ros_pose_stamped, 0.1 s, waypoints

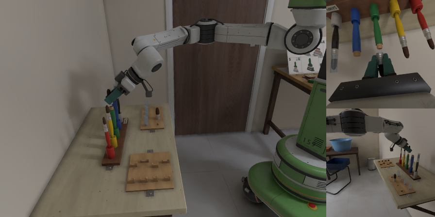R 1014 -281 194, 71 -31 -63, 40 92 0, 19. Camera 1158 489 526, -39 -80 -46, -89 46 -4
pose: {position: {x: 1.0145, y: -0.2812, z: 0.1939}, orientation: {x: 0.183, y: 0.884, z: -0.087, w: 0.421}}
gripper: {position: 0.0189}

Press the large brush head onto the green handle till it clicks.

pose: {position: {x: 1.0150, y: -0.2807, z: 0.1941}, orientation: {x: 0.183, y: 0.884, z: -0.087, w: 0.421}}
gripper: {position: 0.0000}
